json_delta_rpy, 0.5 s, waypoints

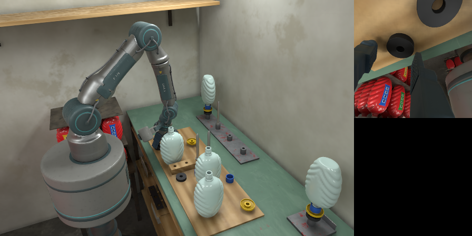R 357 151 43, -31 26 -92, -75 -65 7, 62. Base. Camera 66 -1010 867, 30 82 -49, 93 -37 -5

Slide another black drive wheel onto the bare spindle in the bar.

{"arm": {"position": {"x": -3.8, "y": 5.7, "z": -14.6}, "rotation": {"roll": -0.1, "pitch": -0.5, "yaw": 0.3}, "grip": 0.24}, "base": {"forward": 0.1, "left": 0.0, "turn_left": 0.0}}
